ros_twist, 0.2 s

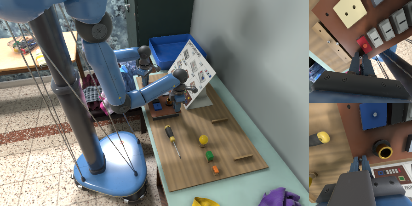R 429 -126 866, 0 0 -100, 2 100 0, 13. L 306 140 866, 0 0 -100, -72 -70 0, 13. Base. Camera 111 -872 1681, 18 70 -69, 97 -24 0

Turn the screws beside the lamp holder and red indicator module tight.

right_twist: {linear: {x: -0.004, y: 0.000, z: 0.003}, angular: {x: 0.00, y: 0.00, z: 0.01}}
right_gripper: {position: 0.008}
left_twist: {linear: {x: 0.002, y: 0.000, z: -0.001}, angular: {x: 0.00, y: 0.00, z: 0.01}}
left_gripper: {position: 0.008}
cmd_vel: {linear: {x: 0.000, y: 0.000}, angular: {z: 0.00}}
